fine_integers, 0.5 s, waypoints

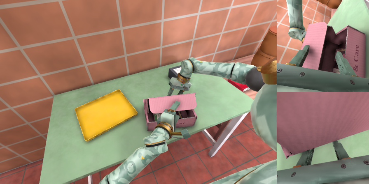R 634 -107 834, -8 38 -92, 15 92 36, 50. L 476 -42 922, 65 -75 -16, -23 1 -97, 71. Base. Camera 137 197 1420, 72 -14 -68, -26 -96 -7
63362,-10677,83356,-1980,-29702,-5777,4966,47621,-4151,92234,-9176,19531,-17644,7086,0,0,0

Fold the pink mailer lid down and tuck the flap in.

63310,-10598,83420,-1932,-29674,-5764,4914,46410,-4035,91834,-13662,22810,-15625,7031,-3,-9,0
